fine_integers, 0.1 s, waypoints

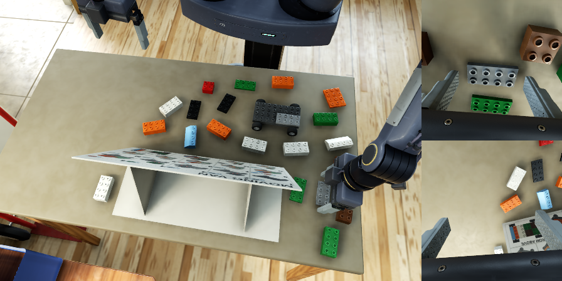R 426 -236 270, 0 0 -100, 0 100 0, 110. L 542 312 21, 2 -25 -97, 100 9 0, 84. Base. Camera 853 164 773, -42 -20 -88, -34 94 -5
42593,-23607,26982,-8,-31397,-6,11000,54172,31190,2083,19864,21773,-2511,8370,0,0,0

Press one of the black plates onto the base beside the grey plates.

42589,-23636,26977,-8,-31408,-12,11000,54295,31383,4778,20639,22452,-1235,8370,-5,-2,-5
